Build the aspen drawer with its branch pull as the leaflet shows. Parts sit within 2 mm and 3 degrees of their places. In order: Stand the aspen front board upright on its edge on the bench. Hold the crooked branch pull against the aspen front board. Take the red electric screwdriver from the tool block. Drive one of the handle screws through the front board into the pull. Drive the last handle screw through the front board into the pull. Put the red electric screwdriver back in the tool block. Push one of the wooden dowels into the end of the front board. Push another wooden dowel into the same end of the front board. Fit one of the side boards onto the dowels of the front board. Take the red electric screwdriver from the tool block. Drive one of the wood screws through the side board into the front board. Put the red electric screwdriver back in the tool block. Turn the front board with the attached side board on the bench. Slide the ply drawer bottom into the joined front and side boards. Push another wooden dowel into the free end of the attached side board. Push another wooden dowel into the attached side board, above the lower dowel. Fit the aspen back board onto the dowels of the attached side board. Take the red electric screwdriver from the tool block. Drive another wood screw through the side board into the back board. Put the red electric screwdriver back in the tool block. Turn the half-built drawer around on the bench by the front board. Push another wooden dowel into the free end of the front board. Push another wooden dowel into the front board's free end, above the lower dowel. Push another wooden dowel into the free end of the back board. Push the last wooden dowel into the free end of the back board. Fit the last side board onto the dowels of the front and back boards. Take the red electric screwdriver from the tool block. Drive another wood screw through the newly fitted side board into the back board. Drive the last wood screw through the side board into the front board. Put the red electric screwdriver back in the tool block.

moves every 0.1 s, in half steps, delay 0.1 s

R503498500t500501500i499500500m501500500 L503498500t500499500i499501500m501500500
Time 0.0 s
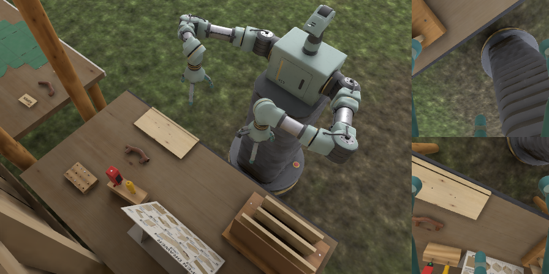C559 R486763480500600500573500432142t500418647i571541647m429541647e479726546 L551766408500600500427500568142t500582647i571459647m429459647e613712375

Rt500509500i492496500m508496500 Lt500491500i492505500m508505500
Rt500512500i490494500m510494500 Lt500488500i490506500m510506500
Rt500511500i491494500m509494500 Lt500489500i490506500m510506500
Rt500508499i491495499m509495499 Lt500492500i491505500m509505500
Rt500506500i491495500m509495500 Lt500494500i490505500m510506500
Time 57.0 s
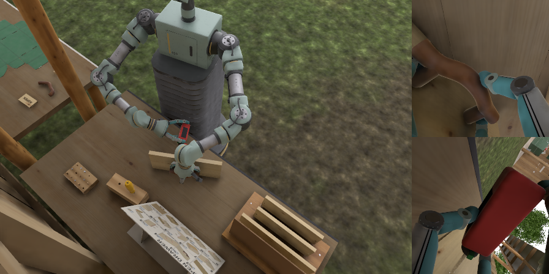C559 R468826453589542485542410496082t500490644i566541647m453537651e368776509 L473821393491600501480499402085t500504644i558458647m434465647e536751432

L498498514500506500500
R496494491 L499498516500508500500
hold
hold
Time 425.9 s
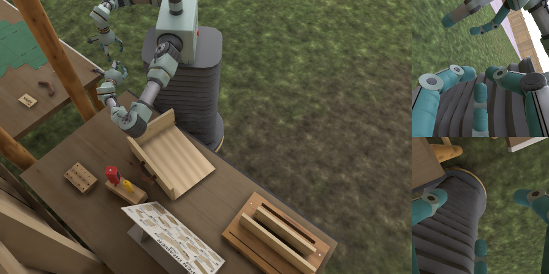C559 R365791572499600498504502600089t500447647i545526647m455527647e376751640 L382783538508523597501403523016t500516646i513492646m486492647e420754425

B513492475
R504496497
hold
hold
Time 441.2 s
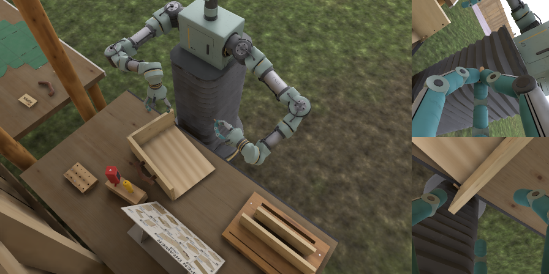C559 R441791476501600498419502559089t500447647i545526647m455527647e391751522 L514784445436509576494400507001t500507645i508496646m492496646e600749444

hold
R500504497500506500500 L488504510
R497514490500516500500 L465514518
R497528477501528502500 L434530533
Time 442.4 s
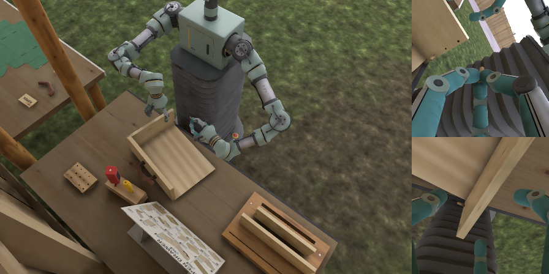C559 R442798470500600500436500577089t500447647i545526647m455527647e395754519 L482801461436508577495400506001t500507645i508496646m492495646e582765437

L400552558
L424540549
L446530541
L465520530
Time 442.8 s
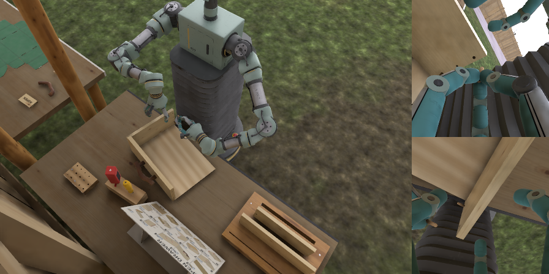C559 R441798470500600500436500577089t500447647i545526647m455527647e395754519 L467809469436508577495400506001t500507645i508496646m492495646e569774436

L480512523
hold
L496502508
L498500504498502501500
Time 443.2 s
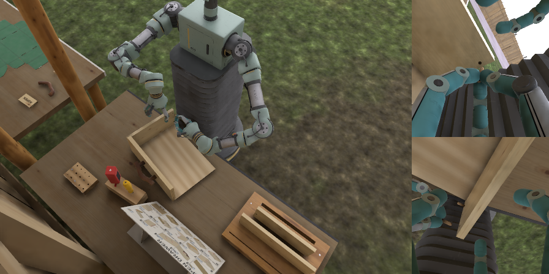C559 R442798470500600500436500577089t500447647i545526647m455527647e395754519 L464811472436508576494400506001t500507645i508496646m492495646e565777436

hold
hold
hold
R495512507t500504500i497498500m504498500
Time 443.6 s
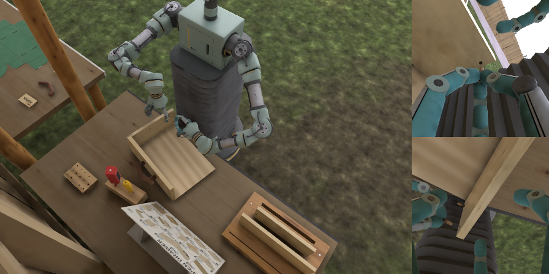C559 R442798470500600500436500577089t500447647i545526647m455527647e395754519 L464811472437508577495400507001t500507645i508496646m492495646e565778436

R492528509499502498500t500512500i490494500m510494500
R489560512t500512500m510494500
R489586512t500512500i490494500m510494500e510594528 Lm510506494
R492610509t500512500i489494500m510494500e519612531
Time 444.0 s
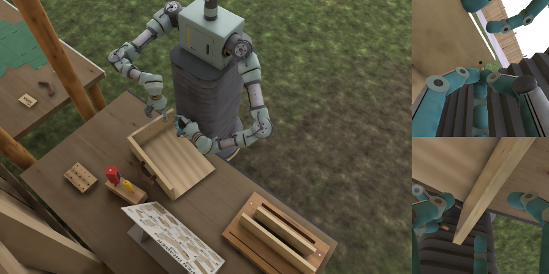C559 R440803470500600500437500577070t500458647i537522647m463522647e394757521 L464811472437508577495400507001t500507645i508496646m492495646e565778436

R497620505t500512500i489494500m510494500e531618532
R498612504t500512500i489494500m510494500e532606530
R501596504t500512500i489493500m510494500
R500570503t500512500i489493500m510494500
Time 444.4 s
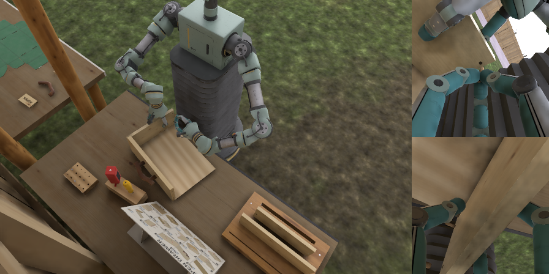C559 R440820471501600500437500577043t500472647i526515647m474515647e397773525 L463811472437508577495400507001t500507645i508496646m492496646e565778436

R501550504t500512500i489493500m511494500
R500534503i490494500m511494500
R500528503t500500499i494497499m505497499
R500526503i500499499m505496500
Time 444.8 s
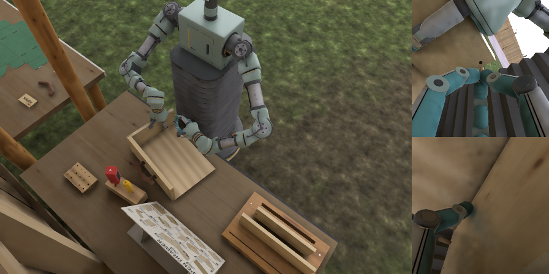C559 R440829471501600500437500577019t500481648i514509648m485509647e401782528 L464811472437508577495400507001t500507645i508496646m492496646e565778436

R500524503t500513494i489492493m510493494
R500526503t500531484i470480476m529481477
R498528504t500542469i457474451m542474451
R499528506t500544462i460472445m539473446
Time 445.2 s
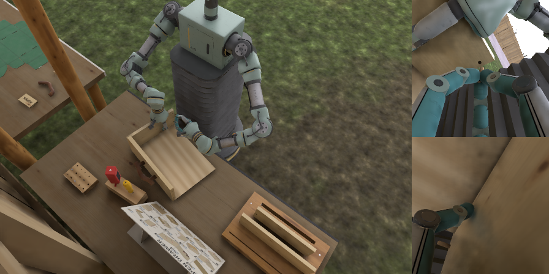C559 R440829470501600499437501577008t500484646i505508644m494509644e401783528 L464811472437509577495400507001t500507645i508496646m492496646e565778436

Rt500542464i463473449m537473451
Rt500541466i464473452m535474454
Rt500540468i464473454m535474456 L498498501
hold
Ri464473455m534474457
hold
Rt500539469i465474456m534474458 Lm511505494
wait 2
L498498501
L497498503
L494500505
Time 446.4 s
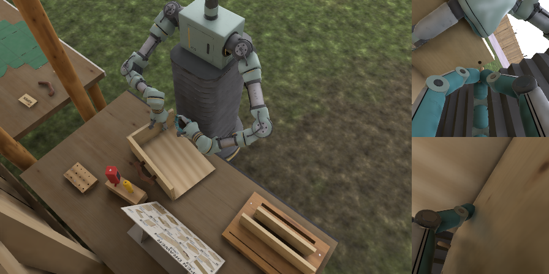C559 R440829470501600498436502577008t500485646i505509643m495509643e401784529 L464811472437509577495400507001t500507645i508496646m492496646e564778436

R498528507 L491502508
Ri465474457 L488502507
L488502507
L488502507
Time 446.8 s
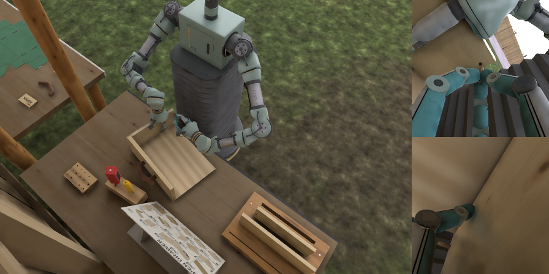C559 R440829470501600498436502577008t500485646i505509643m495509643e401784529 L463812473437508577495400507001t500507645i508496646m492496646e564778436

L489502509
L491502508
L492500509
L492498509
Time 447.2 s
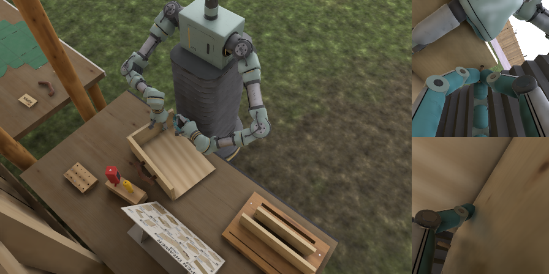C559 R440829470501600498436502577008t500485646i505509643m495509643e401784529 L461812474437509577495400507001t500507645i508496646m492496646e562779436

L492498509
L490498510
L490498510
Rm534474459 L489500512
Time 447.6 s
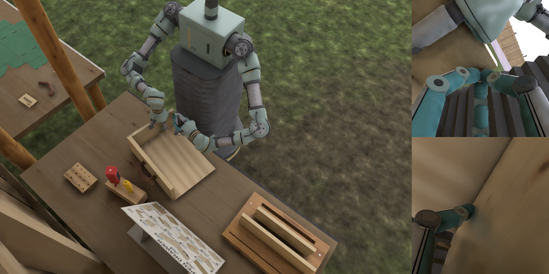C559 R440829470501600498436502577008t500485646i505509643m495509643e401784529 L460812475437508577495400507001t500508646i508496646m492496646e562779436

L487500513
L487498513
L487498513
Rt500539470 L489498512
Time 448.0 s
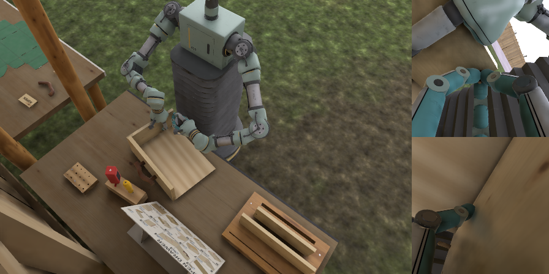C559 R440829470501600498436502577008t500485646i505509643m495509643e401784529 L459812476437508577495400507001t500508646i508496645m492496646e561780436

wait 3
L498498501
Li491503496
hold
hold
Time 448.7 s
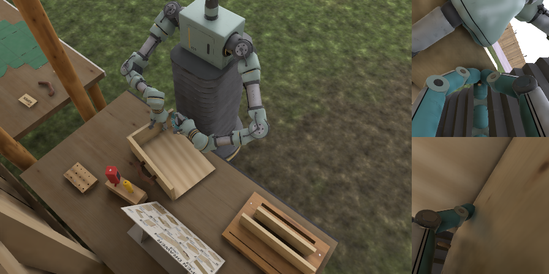C559 R440829470501600498436502577008t500485646i505509643m495509643e401784529 L459812476437509577495400507001t500508646i508496646m492495646e561780436

L498498501
hold
Ri466474457m533475459
Ri467474457m532475459
Rm531475459
Ri468474457
Ri469474458m530475460
Rm529475460
Ri470474458
Rt500540467i468473454m531474456 Lt500496498i495502497m506504496
Rt500541465i466473451m533473453 Lt500499500i499500500m501500500
Rt500542464i465472449m534473452 Lt500501500i501499500m499499500
Rt500543463i464472448m535473450 Lt500503500i502499500m498499500
Lt500504500i503498500m497499500
hold
Ri463472448
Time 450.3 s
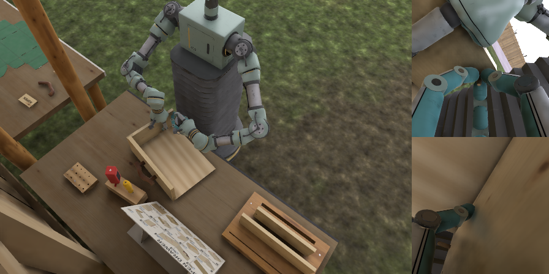C559 R440830470501600498436502577007t500485646i505509643m495509642e401784529 L459811476437508577495400507006t500510646i510495646m490494646e561780436

Rm536473451 Lt500502500m499499500
Li501499500
L498500501t500502501
Ri462472448 L500502500m499500500
L503502495
L508502491
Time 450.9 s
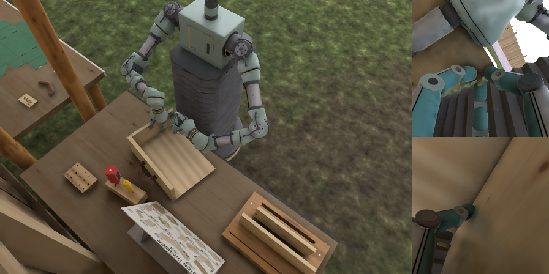C559 R440830470501600498436502577008t500485646i505509643m495509642e401784529 L459812476437508577495400507012t500514647i512493646m488493647e561780436

L513504484
L515506483
Rt500542464i462472449 L513506484
L510504490
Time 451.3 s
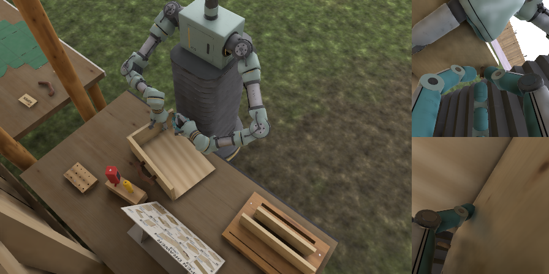C559 R440830470501600498436502577008t500485646i505509643m495509642e401784529 L461813474437509577495400507013t500514647i512493646m487493647e562780437

Rm536473452
hold
Ri463472449
hold
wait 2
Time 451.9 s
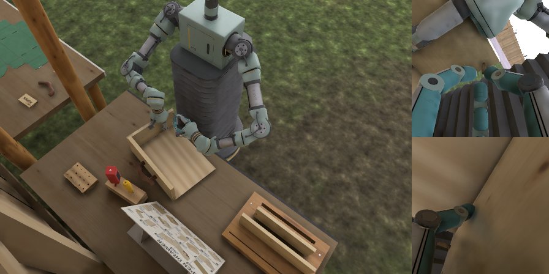C559 R440830470501600498436502577008t500485646i505509643m495509642e401784529 L462813473437509577495400507013t500514647i512493646m487493647e563780437

hold
L497500497
hold
hold
L497500500
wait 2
Lt500492499i493504499m507504499
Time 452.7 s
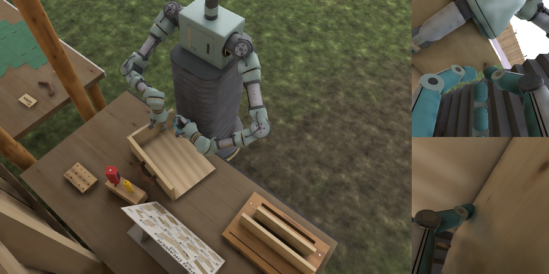C559 R440830470501600498436502577008t500485646i505509643m495509642e401784529 L462813473437509577495400507013t500514647i512493646m487493647e563780437

Lt500477488i481511486m520511486
hold
hold
hold
Lm513509489
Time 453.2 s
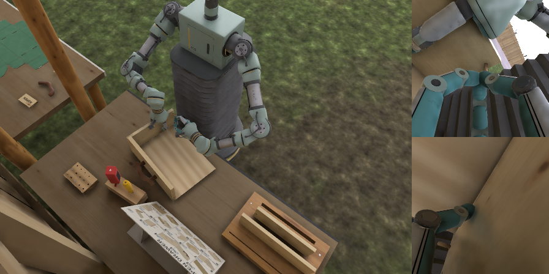C559 R440830470501600498436502577008t500485646i505509643m495509642e401784529 L462813473437508577495400507000t500504643i506495642m494495643e562780437

hold
hold
Li487509490
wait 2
L497498505
L490498510
L485498517
L482498522
L479498525
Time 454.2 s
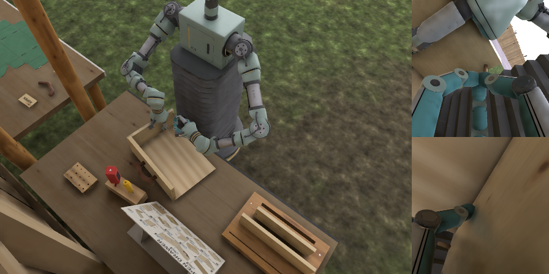C559 R440830470501600498436502577008t500485646i505509643m495509642e401784529 L461814474437509577495400507000t500503643i506494642m494494643e562780437

L479498528
L480498523
L482498522t500487492
L483496524t500480486
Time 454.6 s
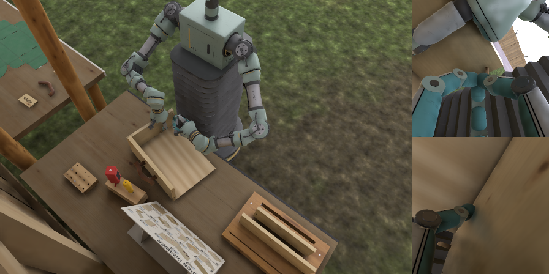C559 R440830470501600498436502577008t500485646i505509643m495509643e401784529 L460814475436509577495400507000t500501641i506493642m494493643e561781437

L483494524t500481486
L483494524
hold
L486492521
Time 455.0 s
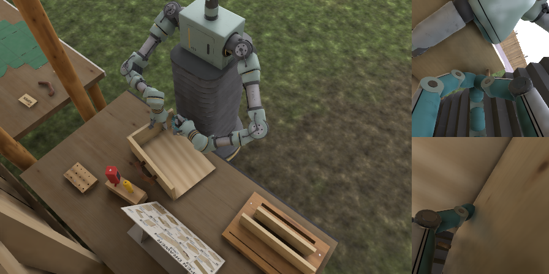C559 R440830470501600498436502577008t500485646i505509643m495509642e401784529 L458814476436509577495400507001t500498640i506490643m494490643e560781437

L485492523t500484487
L483492524
R501528504 L483492524
L484492525
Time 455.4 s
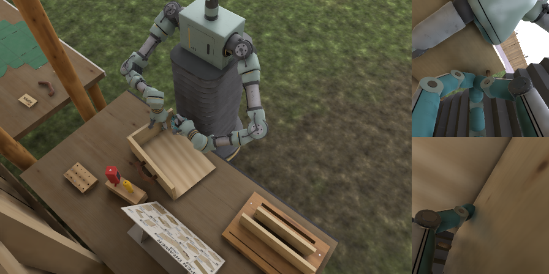C559 R440830471501600498436502577008t500485646i505509643m495509642e401784529 L458814477436509576495400507002t500497639i506489643m494490643e560782437

Rm536472451 L484492525
hold
Ri462472448 L486492527
Rt500542464
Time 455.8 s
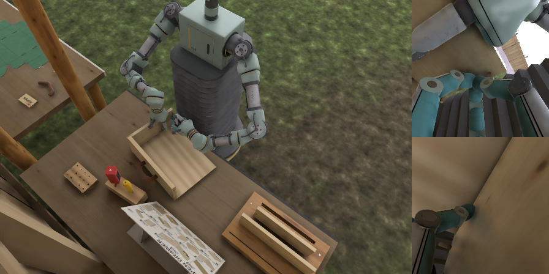C559 R439830471501600498436502577008t500485646i505509643m495509642e401784530 L457814477436509576495400507003t500497639i506489643m494489643e559782437

R503528503504502502500 L489490524502502499500
hold
hold
hold
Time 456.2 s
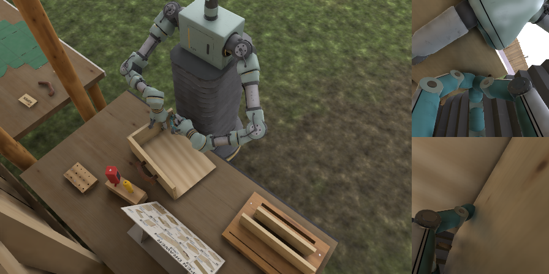C559 R439830471501600498436502577008t500485646i504509643m495509642e401784530 L456814478436509576494400507003t500497639i506489643m494489643e559782437

hold
L501494507t500523509i506500504m493502504
L503492510t500528509i507499504m492501504
L509490505501502502500t500532510i507499504
L517486499t500532510i505502502m496501502
L525486493t500532510
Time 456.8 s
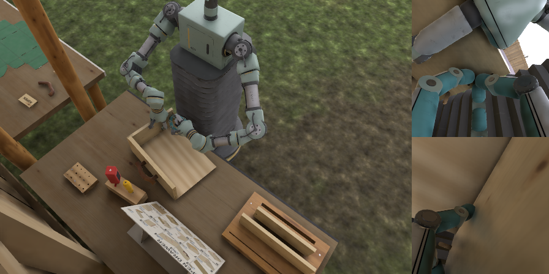C559 R439830471501600498436502577008t500485646i504509643m495509642e401784529 L456815477436509576494400507008t500504640i511489646m488491646e559782437

L526496479t500510503i500504499m501502499
L521498475498502501500t500482494i487510492m514509492
R503528503 L517500476t500463483i473517479m528516479
L512500486t500493498i502499501m497499501
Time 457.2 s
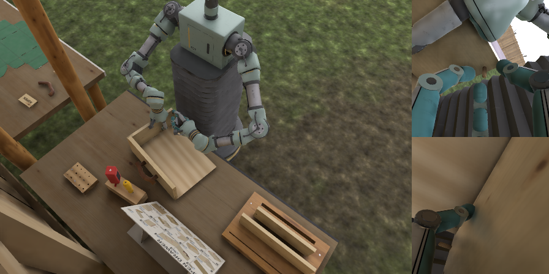C559 R439830471501600498436502577008t500485646i505509643m495509642e401784529 L460813475437508577495400507020t500527649i511493645m489493645e561781437

L507500492500500500500t500499500i499499501m500499501
Lt500506504i508493505m492493505
hold
Li506496503
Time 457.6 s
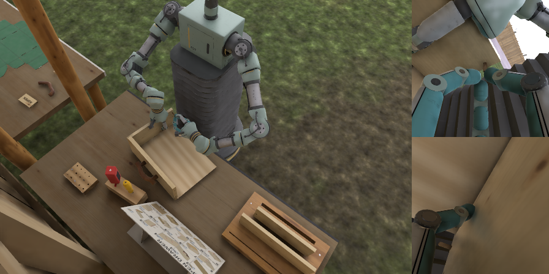C559 R440830471501600498436502577008t500485646i505509643m495509642e401784529 L461813474437508577496400507005t500514645i508496644m492496644e562781437

hold
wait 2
L500500497
hold
hold
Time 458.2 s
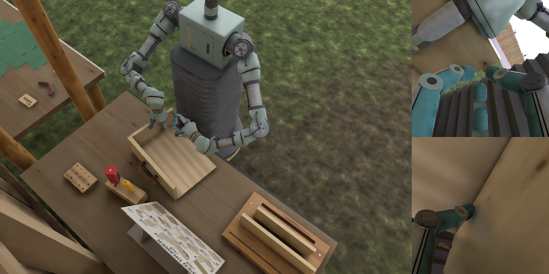C559 R440830471501600498436502577008t500485646i505509643m495509642e401784529 L461813473437508577496400507016t500516646i514492647m487492646e562781437

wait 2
R503524503 L507494492
R503520503503502500500 L513488487
R500514503501502502500 L512488486
R500506503500502500500 L508490491
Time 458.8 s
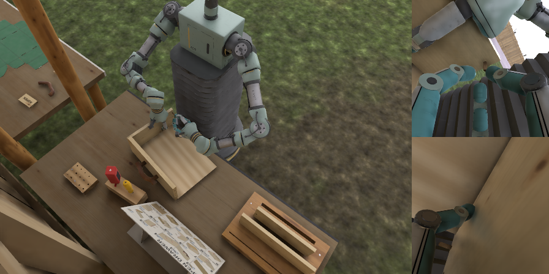C559 R440830471501600498436502577008t500485646i505509643m495509642e401784529 L462813473437508577495400507016t500516646i514492647m487492646e563780437

R500502503
R498500501
hold
hold
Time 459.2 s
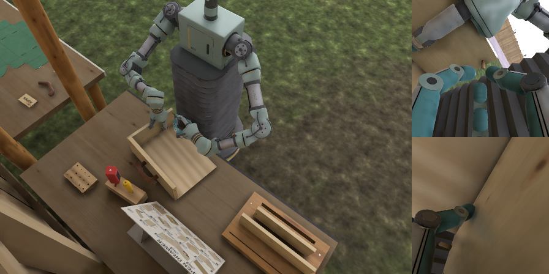C559 R440829471501600498436502577008t500485646i505509643m495509643e401784529 L463812471437508577495400507016t500516646i514492647m487492646e564779437

Ri463472449
Rm536473452
hold
hold
hold
R500500503
L498498504
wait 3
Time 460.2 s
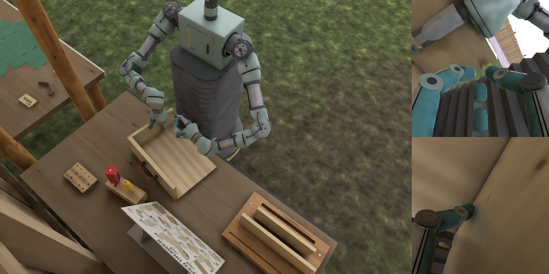C559 R440829471501600498436502577008t500485646i505509643m496509643e401783529 L463812471437508577496400507016t500516646i514492647m487492646e564779437

hold
R500498503500500500500
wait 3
R500498503500500500500
hold
Rm535473452
Ri464472449m534473452
Rt500532478i471478468m527479470 Lt500505500i505497500m495497500
Rt500510495i492492493m507493493 Lt500513500i512493500m487493500
Rt500499500i504500500m496500500 Lt500521500i519489500m481489500
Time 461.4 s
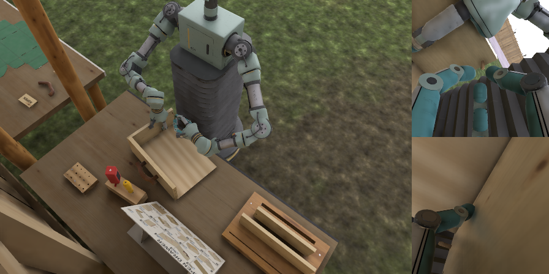C559 R440829471501600498435502576008t500485646i505509643m496509643e401783529 L463812471437508577496400507017t500517646i514492647m486492646e564779437

R500498503t500498500i506501500m494501500 Lt500526500i523487500m477487500
Rt500497499i506501500m494501500 Lt500525500i523487500m477487500
Rt500497500i507502501m494502501
Rt500487500i517506503m483506503
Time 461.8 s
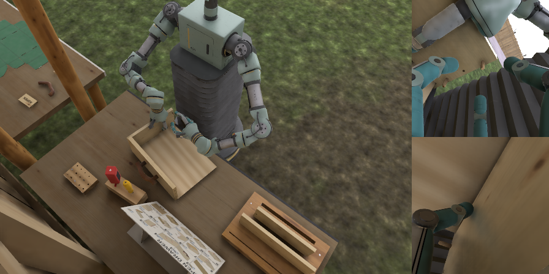C559 R439829471501600498435502576015t500481646i509510643m491511643e400783529 L463812471437508577496400507070t500544647i537479647m464479647e564779437

Rt500479500i525510502m474510503
Rt500474500i527512502m472512503
Rt500476500i524512501m475511501
Rt500485500
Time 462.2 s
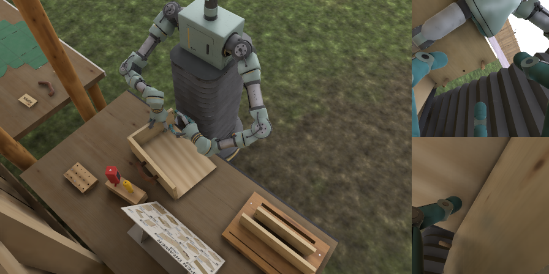C559 R439829471501600498435502576058t500462646i531519646m469519646e400783529 L463812471437508577496400507089t500552647i545474647m455474646e564779437

Rm492504500
hold
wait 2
R500498503
R500494503498502501500m501500500
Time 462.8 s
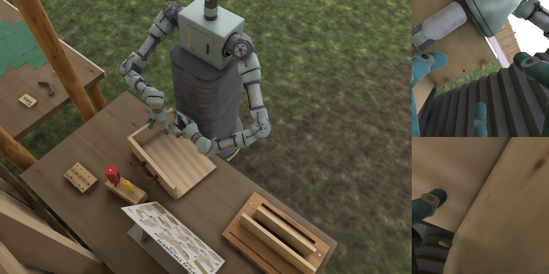C559 R440829471501600498436502576091t500447646i546527647m454526647e400783529 L463812471437508577496400507089t500553647i545474647m455474646e564779437

R500482503
R500464503
R500434503 L501496504
R498408504
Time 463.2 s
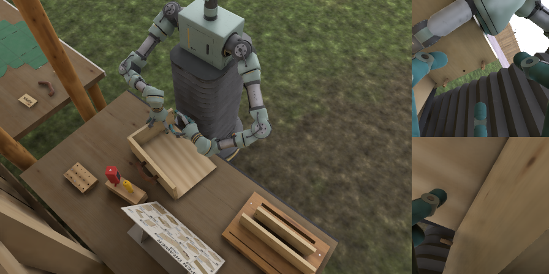C559 R439827471500600498436502577090t500447646i546527647m454526647e400782529 L463812471437508577496400507089t500553647i545474647m455474646e564779437

R499382506
R498368507
R498358507e470382473
R499362508
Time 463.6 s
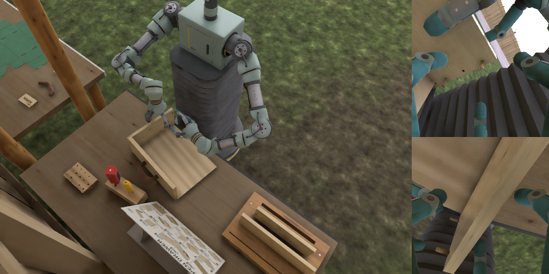C559 R439810471500600497436502577090t500447646i546527647m454526647e395769525 L463812471437508577496400507089t500553647i545474647m455474646e564779437

R501382507
R499408506
R501444504
R500470503
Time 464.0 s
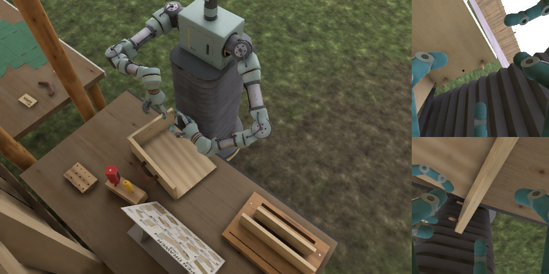C559 R439793471500600497436502577090t500447646i546527647m454526647e392752522 L463812471437508577496400507089t500553647i545474647m455474646e564779437

hold
hold
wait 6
B500501500
B502507500
